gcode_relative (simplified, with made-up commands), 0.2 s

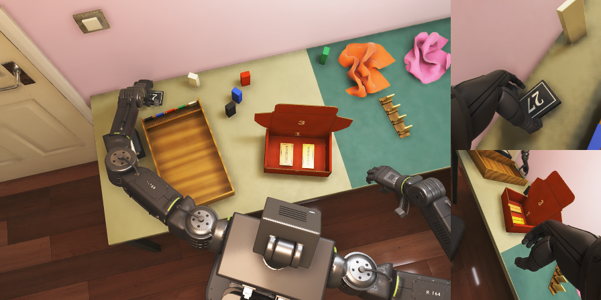R 372 -259 173, 0 0 -100, 50 87 0, 29, tips 12 19 104, 17 60 105, 4 60 105, -10 60 102, -23 62 92. L 533 604 25, 0 0 -100, -98 -21 0, 48, tips 12 2 103, 12 -80 104, 5 -37 62, -8 -34 56, -18 -33 50. Base. Camera -28 59 1448, 28 13 -95, 29 -96 -5

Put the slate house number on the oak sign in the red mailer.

T2 G91 G1 X-0.1 Y0.1 Z-6.2
